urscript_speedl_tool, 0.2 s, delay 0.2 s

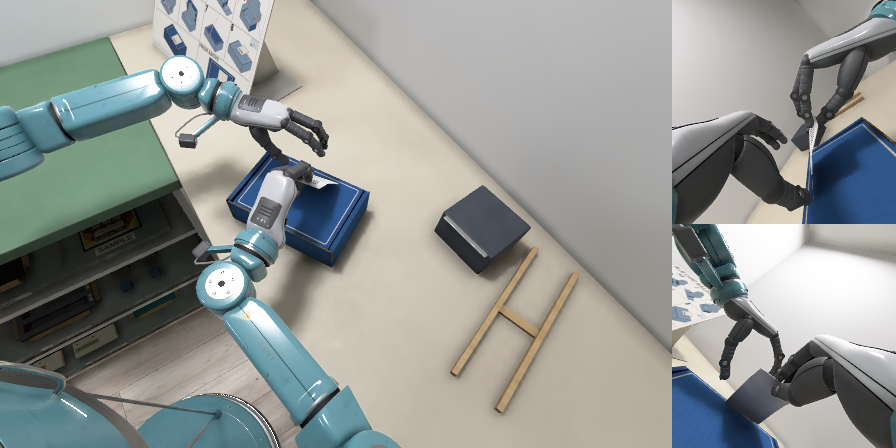R -49 496 374, 37 56 74, 25 -83 50, 0, tips 15 42 124, 21 53 125, 4 55 125. L -52 510 447, 56 82 -13, -80 57 19, 73, tips 15 -3 124, 21 -90 126, 4 -91 125. Base. Camera 644, 2 86 51, 100 -2 0

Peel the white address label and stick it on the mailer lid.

speedl(in_tool([0.000, -0.074, 0.011, 0.00, 0.00, 0.00]), a=5) # right
rq_move(255) # right
set_thumb([0.000, 0.000, 0.000]) # right
set_index([0.000, 0.000, 0.000]) # right
set_middle([0.000, 0.000, 0.000]) # right
speedl(in_tool([0.000, 0.000, 0.000, 0.00, 0.00, 0.00]), a=5) # left
rq_move(62) # left
set_thumb([0.000, 0.000, 0.000]) # left
set_index([0.000, 0.000, 0.000]) # left
set_middle([0.000, 0.000, 0.000]) # left
set_base([0.000, 0.000, 0.00])
